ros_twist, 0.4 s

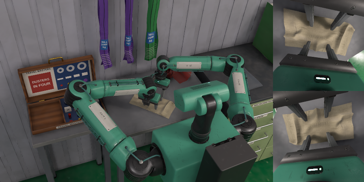R 548 -72 23, -22 24 -94, 75 67 0, 56. L 501 -16 24, 19 -21 -96, -75 -66 0, 57. Base. Camera -528 549 1282, 65 -30 -70, -39 -92 3

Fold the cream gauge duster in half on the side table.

right_twist: {linear: {x: -0.002, y: 0.000, z: -0.006}, angular: {x: 0.00, y: 0.00, z: 0.00}}
right_gripper: {position: 0.056}
left_twist: {linear: {x: 0.000, y: -0.001, z: -0.006}, angular: {x: 0.00, y: 0.00, z: 0.00}}
left_gripper: {position: 0.057}
cmd_vel: {linear: {x: 0.000, y: 0.000}, angular: {z: 0.000}}
